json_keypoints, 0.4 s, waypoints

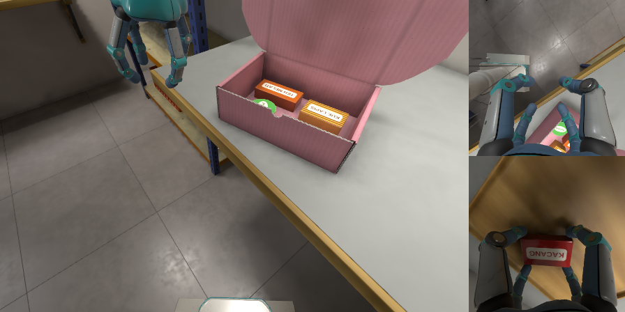R 146 -817 804, -4 -8 -100, 78 62 -8, 81, tips 0 -48 123, 46 0 123, 0 47 123, -47 0 123. L 454 125 923, -1 20 -98, 67 73 14, 54, tips 0 34 123, 34 0 123, 0 -33 123, -34 0 123. Base. Head 1 51. Camera 152 2 1091, 63 2 -78, 2 -100 0
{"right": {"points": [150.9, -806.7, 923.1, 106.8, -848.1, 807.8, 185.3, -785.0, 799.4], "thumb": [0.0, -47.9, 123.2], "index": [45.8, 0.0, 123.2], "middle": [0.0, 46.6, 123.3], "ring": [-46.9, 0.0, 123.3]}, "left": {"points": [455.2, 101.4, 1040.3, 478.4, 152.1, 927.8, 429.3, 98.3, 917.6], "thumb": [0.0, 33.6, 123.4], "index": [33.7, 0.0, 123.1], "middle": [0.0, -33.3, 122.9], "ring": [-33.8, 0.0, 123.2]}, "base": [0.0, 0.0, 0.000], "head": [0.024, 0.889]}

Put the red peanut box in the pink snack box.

{"right": {"points": [150.5, -807.1, 922.3, 115.8, -841.1, 806.0, 175.4, -793.3, 799.6], "thumb": [0.0, -36.7, 123.2], "index": [42.4, 0.0, 123.3], "middle": [0.0, 42.9, 123.4], "ring": [-37.3, 0.0, 123.4]}, "left": {"points": [455.3, 101.6, 1040.2, 478.6, 152.4, 927.8, 429.3, 98.3, 917.4], "thumb": [0.0, 33.8, 123.4], "index": [34.0, 0.0, 123.3], "middle": [0.0, -33.7, 123.6], "ring": [-34.0, 0.0, 123.5]}, "base": [-0.1, 0.0, 0.000]}
